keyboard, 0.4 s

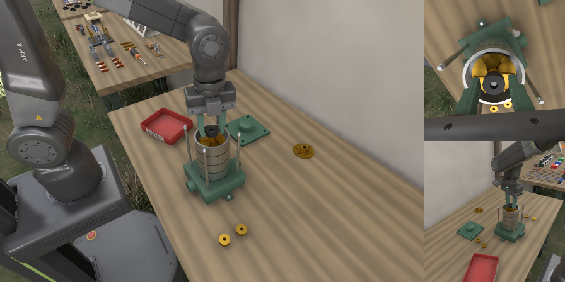R -17 399 452, 0 100 0, 98 0 22, 39. Camera 604, -3 70 72, 100 4 0

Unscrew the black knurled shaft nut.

> e51
